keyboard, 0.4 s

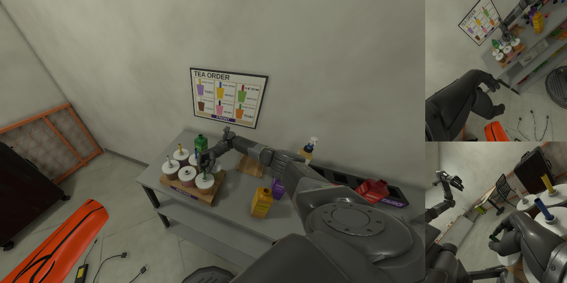R -35 485 380, -11 16 -98, -99 5 12, 6, tips 15 31 125, 16 60 126, 6 44 66, -10 42 58, -22 41 52. L -449 284 67, 0 100 1, -50 0 -87, 37, tips 15 -20 124, 24 -73 125, 7 -73 125, -10 -40 66, -22 -39 60. Base. Head -30 40. Camera 663, 0 65 76, 100 0 0

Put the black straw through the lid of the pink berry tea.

R> d1 r27 w2 l1 z5 thumb 0 1 0 index -1 -1 1 middle 0 -1 4 ring 0 0 3 little 0 -1 6 L> x1
